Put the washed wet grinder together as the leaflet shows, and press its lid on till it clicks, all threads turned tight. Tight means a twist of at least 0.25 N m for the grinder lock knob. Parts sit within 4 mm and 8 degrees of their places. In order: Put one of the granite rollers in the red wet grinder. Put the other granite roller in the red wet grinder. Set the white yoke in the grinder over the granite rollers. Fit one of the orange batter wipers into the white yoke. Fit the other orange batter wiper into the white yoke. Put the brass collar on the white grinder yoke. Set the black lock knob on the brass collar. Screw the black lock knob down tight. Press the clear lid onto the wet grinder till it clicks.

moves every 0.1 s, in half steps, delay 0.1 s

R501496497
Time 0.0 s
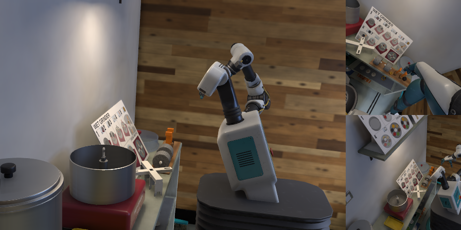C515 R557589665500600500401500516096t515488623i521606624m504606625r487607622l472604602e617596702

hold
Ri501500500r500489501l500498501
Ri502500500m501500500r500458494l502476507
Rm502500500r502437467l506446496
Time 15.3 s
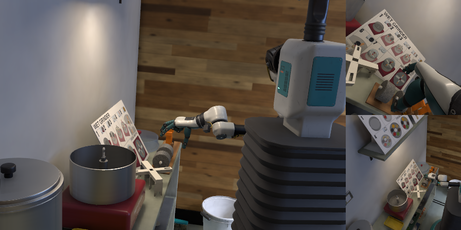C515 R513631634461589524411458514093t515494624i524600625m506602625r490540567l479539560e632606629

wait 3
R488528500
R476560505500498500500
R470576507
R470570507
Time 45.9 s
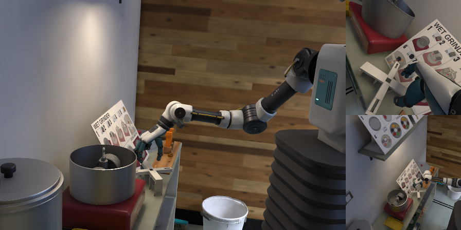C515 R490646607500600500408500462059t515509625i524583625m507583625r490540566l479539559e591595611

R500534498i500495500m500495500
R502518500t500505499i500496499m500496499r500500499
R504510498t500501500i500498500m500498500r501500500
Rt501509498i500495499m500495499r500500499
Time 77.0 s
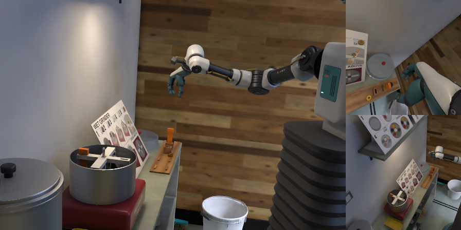C515 R513592687501600500442501582044t515517624i523577625m507576625r490540566l478539560e605567665

hold
R493516510498486500500t500499500m499501500
R484538521494470498500
R484550529494464500500m500501500
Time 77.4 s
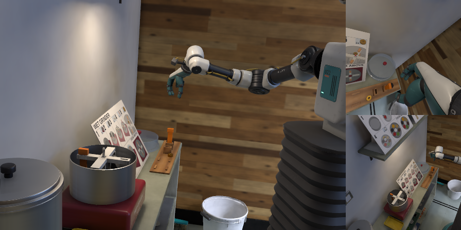C515 R512596689503600499435503576045t515517624i523577625m506577625r490540566l478539560e606567666

R484550529494462502500
R490548527496462502500
R494548526498462502500
R500550526500462504500
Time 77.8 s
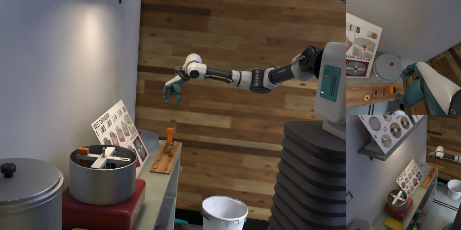C515 R509607695503600496417505555046t515516624i523577625m507577625r490540566l478539560e608566667

R506550525500462504500
R512550523502462504500
R515550517504464506500
R521552514504464504500
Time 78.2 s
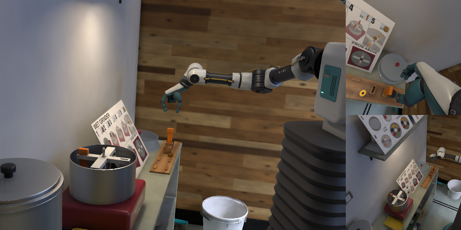C515 R511618700502600497405502531046t515516624i523577625m507577625r490540566l478539560e610566667

R523548508506464504500
R520536504504472502500
R514520501504482502500
R508506497
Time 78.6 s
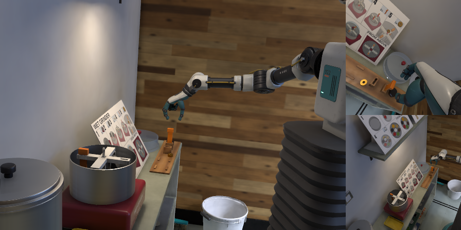C515 R514627702500600500401500511046t515516624i523577625m507577625r490540566l478539560e611567668

R506500496
R502496496500500500500
R502496498
hold
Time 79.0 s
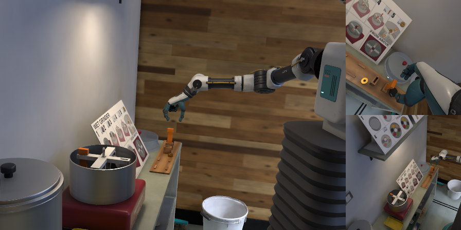C515 R514627702500600500400500510046t515516624i523577625m507577625r490540566l478539560e612567668

hold
hold
R493526491500504500500
R483554487500508500500
R483562483
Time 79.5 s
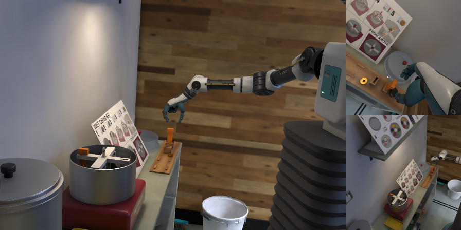C515 R512633701500600500401500513046t515516624i523577625m507577625r490540566l478539560e608572663

R493546489500504498500
R500528496
R502514498
R504502498
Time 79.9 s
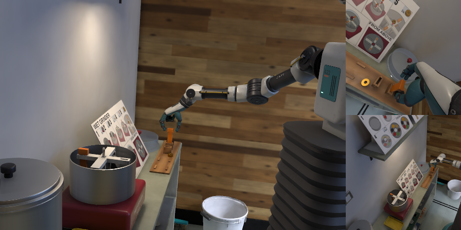C515 R511641700501600499401501514046t515516624i523577625m507577625r490540566l478539560e603577658

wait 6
R504494498
hold
hold
R502494496
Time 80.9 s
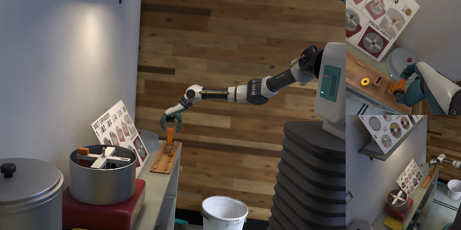C515 R511641700501600500401501514046t515516624i523577625m507577625r490540566l478539560e603577658

hold
Rt500505500i500496500m500495500
hold
Rt500505500i500496500m500495500
Rt500504500i500496500m500495500
Rt500504500i500496500m500495500
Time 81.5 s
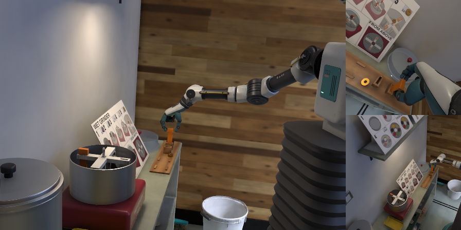C515 R511641700501600500401501514037t515521624i523573625m507572625r490540566l478539560e603577658

Rt500504500i500496500m500495500
Rt500504500i500496500m500495500
Rt500499500i500499500m499500500
Rt501505499m500498499r500500499
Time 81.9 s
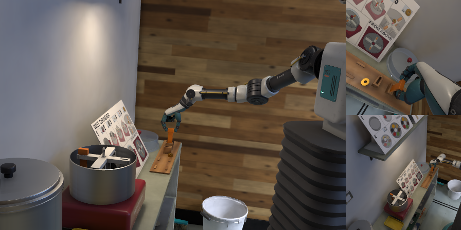C515 R511641700501600500401501514030t515523625i523568625m507567626r490540566l478539560e603577658

Rt501510497i500498499m500497498r500500497l501501498
Rt501512497i500496499m500495498
R504490498r500500497l501501497
R504466498i499495499m500494498r500500497
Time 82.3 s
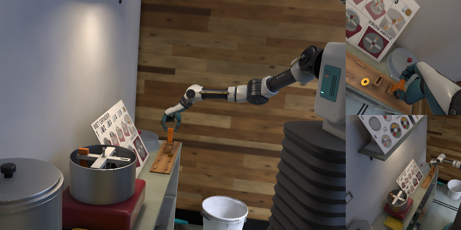C515 R511641700501600500401501514028t515526624i524569625m506568625r490540564l479540558e604576658

R500438494r500500497l500500498
R490422477498500498500r500500497l500500498
R477422456496502496500
R465426437496504496500r500500497l500501498
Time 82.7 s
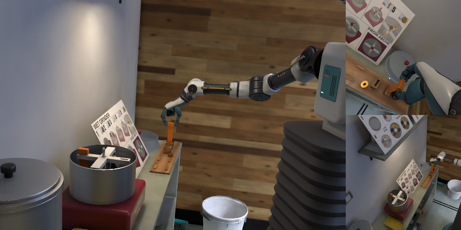C515 R510629698501600499401502514028t515526624i523569625m507568625r491540560l479540555e606572662

R458430424496506494500
R454428420498508494500r500501498l500501498
R456426422500510494500
R460422427500512496500
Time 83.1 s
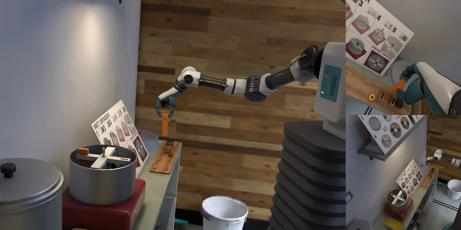C515 R501615683505600497402506519028t515526624i523569625m507568625r491541558l478541553e597575656

R460418427502512496500t500509498r499501499l500501498
R465414429502514496500
R469414429502514498500
R473412432504514498500r500502499
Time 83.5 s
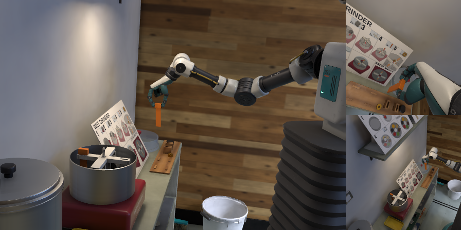C515 R492599669508600498405508529028t515526624i523569625m507568625r490542556l478542551e584575644

R477410432504514498500
R481406430502514500500
R487412433502512500500
R494432449502508500500
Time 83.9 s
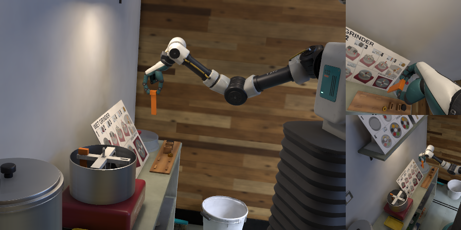C515 R487581655507600499408507538028t515526624i523569625m507568625r490543556l478542550e572571630

R497454468502506500500
R499476486
hold
hold
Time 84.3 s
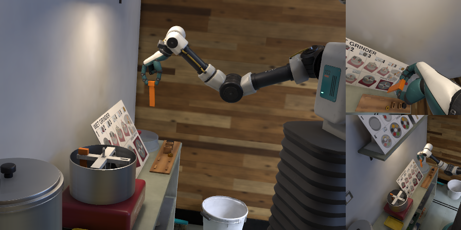C515 R486573649508600499409507542028t515526624i523569625m507568625r490543556l478542550e569568625

hold
hold
hold
B500500503
B500502513
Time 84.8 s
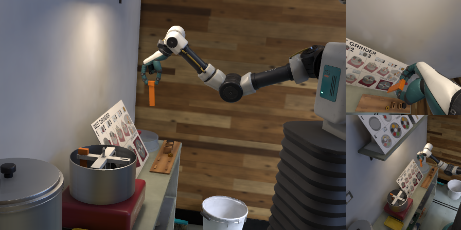C515 R485573649508600499409507541028t515526624i523569625m507568625r490543556l478542550e568568625

B499504528
B498505544
B498507555
B498508565
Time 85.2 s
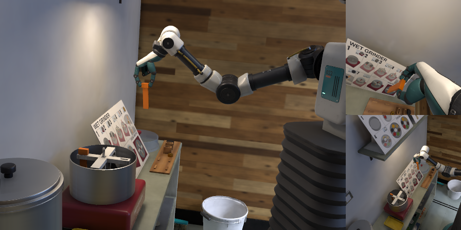C515 R477573627508600500405507531028t515526624i523569625m507568625r490543556l478542550e562568613

B498509572
B498509575
B497509576
R504496500 B497509571
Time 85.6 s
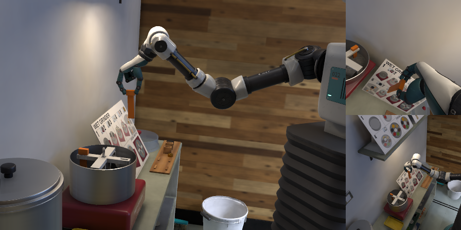C515 R468573590508600502401507513028t515526624i523569625m507568625r490543556l478542550e555568595

B498508564
B499507554
B499505541
B499503527
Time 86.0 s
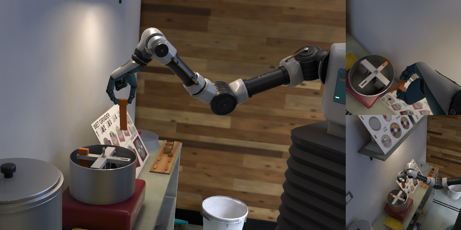C515 R466573552507600503400507494028t515526624i523569625m507568625r490543556l478542550e550568570

B499501512
hold
hold
hold
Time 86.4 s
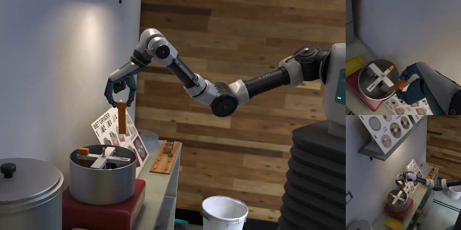C515 R466573548507600503401507492028t515526624i523569625m507568625r490543556l478542550e550568568

hold
R519490465496506507500
R532492435492512512500
R535518430493520510500
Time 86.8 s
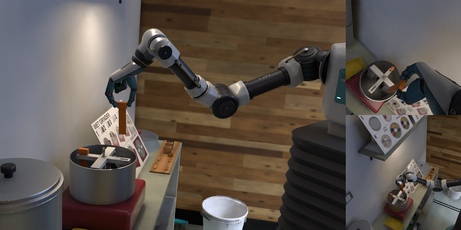C515 R468573544504600501400504494028t515526624i523569625m507568625r490543556l478542550e551569567

R527546446496524507500
R516564470498520503500
R508562491500512500500
R503546502
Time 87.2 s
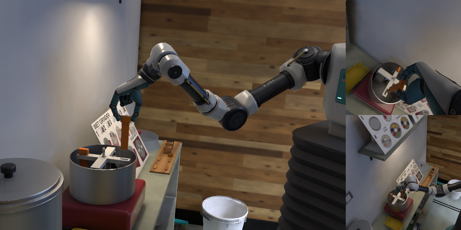C515 R472584534500600498400500509028t515526624i523569625m507568625r490543556l478542550e558579560

R503526502
hold
R504500498
hold
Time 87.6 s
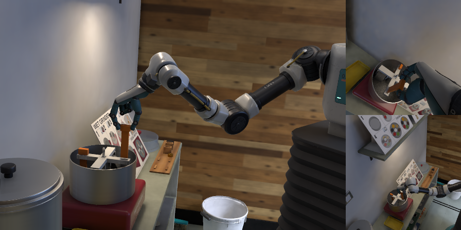C515 R472588534500600498400500510028t515526624i523569625m507568625r490543556l478542550e559581560

hold
hold
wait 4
R504496501502496501500
R503498502501492503500
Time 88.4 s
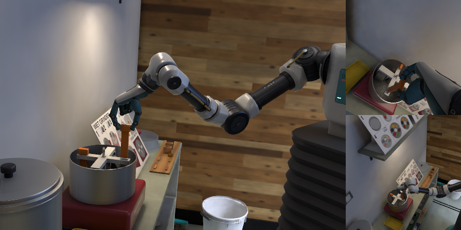C515 R472588534500600498400500510028t515526624i523569625m507568625r490543556l478542550e559581560

R503498502
hold
R503498499
R503502499
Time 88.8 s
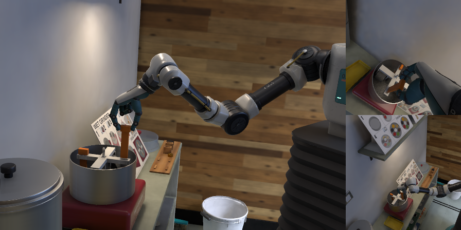C515 R472589535499600499400499506028t515526624i523569625m507568625r490543556l478542550e560582562

R503506499
R504504501
R504502501
hold
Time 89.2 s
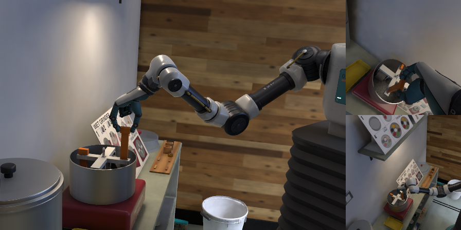C515 R472590535499600499400499506028t515526624i523569625m507568625r490543556l478542550e560582562

R503496499
hold
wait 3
R503520499
R503544499
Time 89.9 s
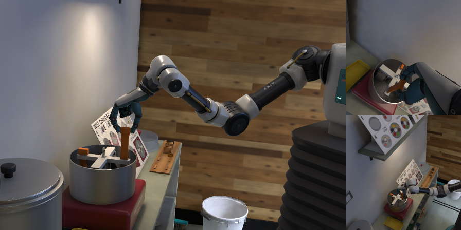C515 R472592534499600499400499506028t515526624i523569625m507568625r490543556l478542550e561583562

R504558501
R504554501
R504554501
R503552499
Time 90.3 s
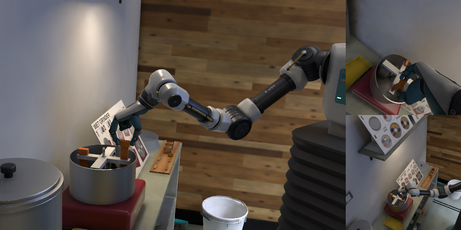C515 R472604535500600499400500506028t515526624i523569625m507568625r490543556l478542550e564588565

R503540499
R503528499
R503512499
R503506499i500494499
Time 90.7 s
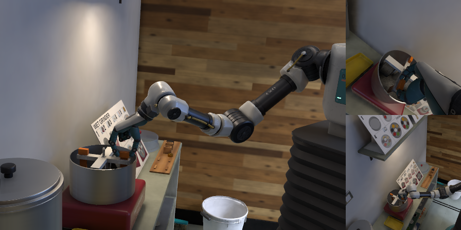C515 R472611535499600499400499506028t515526624i523569625m507568625r490543556l478542550e566590565

hold
hold
hold
Rt500505499i499497499m500497499
Rt500501500i499500500m500500501
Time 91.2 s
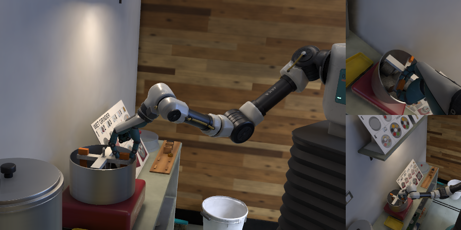C515 R472612535499600499400499506028t515525624i524568625m507567625r490543556l478542550e566590565

Rt500498500i500502500m500502500
Rt500496500i500504500m500504500
Rt500493500i500507500m500508499r500499502l500499501
Rm500507500r500496504l501498505
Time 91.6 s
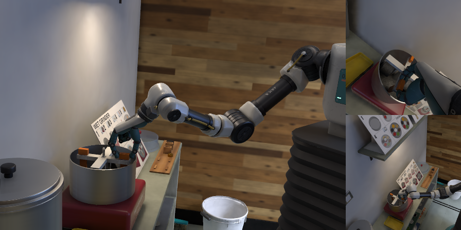C515 R472612535499600499400499506035t514522624i524571625m507571625r490543556l478542550e566590565

Rr500499505l500498504
Rt501499500r500499503l501499505
R500478507500496500500r500501504l500499504
R493446522501492498500l501499504
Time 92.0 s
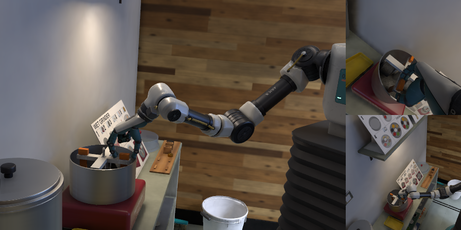C515 R472612535499600499400500506044t515517624i524576625m507577625r490541561l479540556e566590566

R480428547504484498500r500500503l500500502
R466438576507474500500l500500501
R461456597508466498500r500500502l500500501
R464468604508462498500r500499501
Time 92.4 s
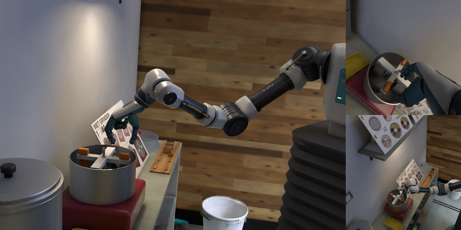C515 R467600546500600502400500492044t515517624i524576625m507577625r490541565l478539559e558583578

R473476598506460499500r500499501
R481486593504460501500
R490498587503460502500
R499512581503460502500
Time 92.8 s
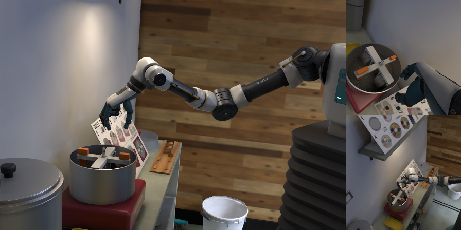C515 R461597567500600507407502464044t515517624i524576625m507577625r490540566l478539560e556575597

R509530576501460503500
R519548573497460501500
R529568568496464499500
R538582559493470500500
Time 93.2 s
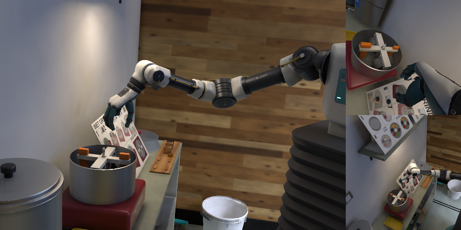C515 R463605582497600507421502439044t515517624i524576625m507577625r490540566l478539560e560569615

R546592553494478498500
R549590550494486498500
R553592547495492497500
R555592547496496495500
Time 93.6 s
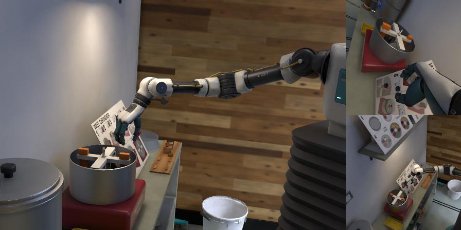C515 R471625593497600502430500428044t515517624i524576625m507577625r490540566l478539560e567565628

R551578542496498495500
R536552529
R520526516
hold
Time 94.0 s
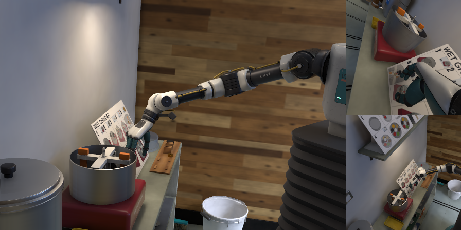C515 R480639600499600500431500427044t515517624i524576625m507577625r490540566l478539560e570565631

hold
hold
R504496498
hold
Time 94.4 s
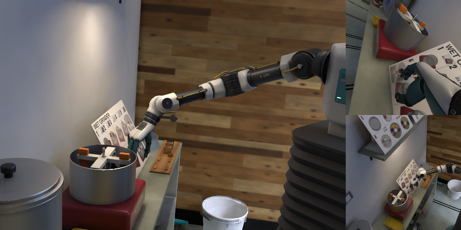C515 R481640601500600500431500427044t515517624i524576625m507577625r490540566l478539560e571565632

B500499492
B500496478
B501494461
B501492447
B501490436
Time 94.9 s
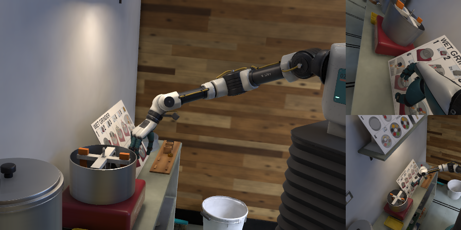C515 R484640616500600500426500433044t515517624i524576625m507577625r490540566l478539560e578565642

B501488431
B501488428
B500489429
R503494497500498500500 B500490435
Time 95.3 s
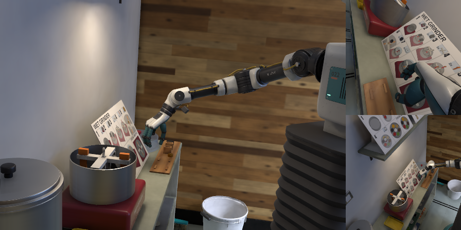C515 R498641653500600500414500449044t515517624i524576625m507577625r490540566l478539560e596565659

B501491444
R503494497500500500500 B501493458
B500496475
R501496496
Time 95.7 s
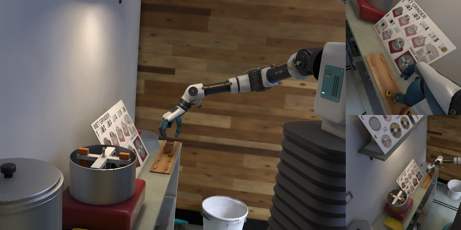C515 R513640678500600500408500462044t515517624i524576625m507577625r490540566l478539560e609565668

hold
hold
hold
hold
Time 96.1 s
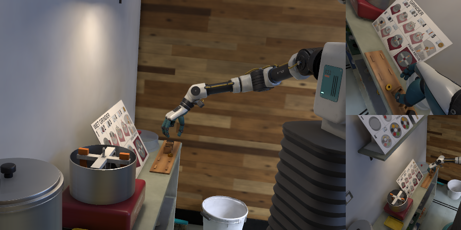C515 R514640678500600500407500462044t515517624i524576625m507577625r490540566l478539560e609565668

R504516501t500502500i500498500m500498500
R506532503t500504500
R504532499t499500500i501500500m499500500
R502518498t500504500i500498500m500498500l500500499
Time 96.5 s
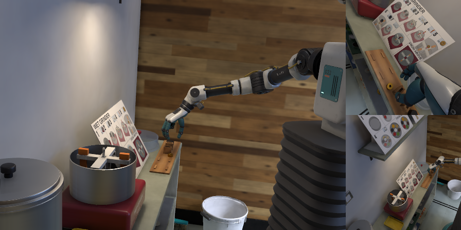C515 R514645679500600500407500462041t515519624i524575625m507575625r490540566l478539560e608570666

R503506496t500500501i500499500m500499500l501500500
hold
R502496498t500499500i500501500
hold
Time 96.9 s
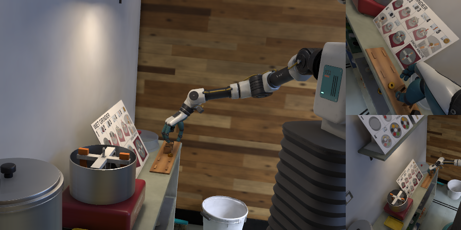C515 R514647679500600500407500462040t515520625i524574625m506574625r490540566l479539560e608571665

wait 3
R496522489
R491548482
R491562478
R496554489
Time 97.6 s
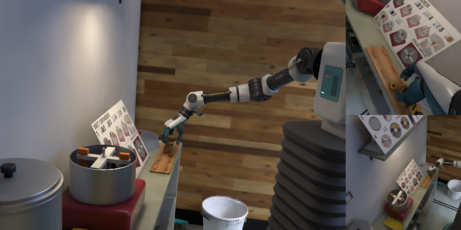C515 R513654677500600500407500462040t515520624i524575625m506574625r490540566l479539560e603579658

R501544494
R503532496
R503520496
R503508496
